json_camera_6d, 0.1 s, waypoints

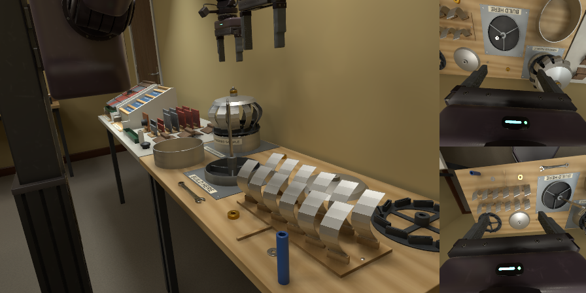R 93 -226 707, 8 95 29, -46 -22 86, 110. L 35 -295 1080, 8 95 29, -46 -22 86, 110. Base. Camera 1183, -8 -95 -29
{"right": {"position": [0.093, -0.226, 0.707], "rotation": [-0.887, 0.200, -0.417, -0.456, -0.222, 0.862], "gripper": 0.110}, "left": {"position": [0.035, -0.295, 1.080], "rotation": [-0.887, 0.199, -0.417, -0.455, -0.223, 0.862], "gripper": 0.110}, "base": [0.000, 0.000, 0.000]}

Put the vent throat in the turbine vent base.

{"right": {"position": [0.094, -0.226, 0.707], "rotation": [-0.887, 0.201, -0.417, -0.455, -0.221, 0.862], "gripper": 0.110}, "left": {"position": [0.035, -0.295, 1.080], "rotation": [-0.887, 0.200, -0.417, -0.455, -0.222, 0.862], "gripper": 0.110}, "base": [0.049, -0.002, 0.006]}
